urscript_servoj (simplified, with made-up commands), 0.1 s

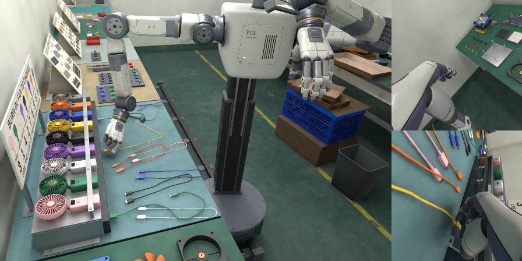R joints -10 94 -71 101 -58 -46 119, 255 -617 17, 17 -55 -82, 97 26 2, 4, tips 18 33 106, 18 60 108, 7 46 62, -10 43 55, -22 42 50. L joints 104 12 -74 81 66 -97 64, 607 -15 498, 0 0 -100, -100 0 0, 96, tips 15 12 123, 21 -106 124, 4 -106 125, -13 -107 122, -28 -104 102. Torso joints 793. Base. Camera 1285 -321 791, -84 6 -54, 4 100 5
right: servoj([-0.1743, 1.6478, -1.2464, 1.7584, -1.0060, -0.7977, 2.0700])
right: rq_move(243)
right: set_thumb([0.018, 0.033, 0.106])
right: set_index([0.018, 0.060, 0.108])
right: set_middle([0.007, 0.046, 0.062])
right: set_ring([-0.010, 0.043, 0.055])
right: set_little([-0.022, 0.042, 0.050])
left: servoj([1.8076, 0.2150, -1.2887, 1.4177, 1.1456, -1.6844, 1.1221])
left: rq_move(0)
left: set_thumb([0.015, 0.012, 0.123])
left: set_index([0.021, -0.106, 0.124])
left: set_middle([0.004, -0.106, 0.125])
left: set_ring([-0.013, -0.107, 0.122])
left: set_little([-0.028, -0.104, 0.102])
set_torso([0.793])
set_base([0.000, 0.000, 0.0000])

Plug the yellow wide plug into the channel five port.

right: servoj([-0.1724, 1.6479, -1.2439, 1.7472, -1.0119, -0.7881, 2.0801])
right: rq_move(255)
right: set_thumb([0.018, 0.042, 0.102])
right: set_index([0.020, 0.050, 0.102])
right: set_middle([0.006, 0.045, 0.062])
right: set_ring([-0.010, 0.043, 0.056])
set_base([0.000, 0.000, 0.0003])
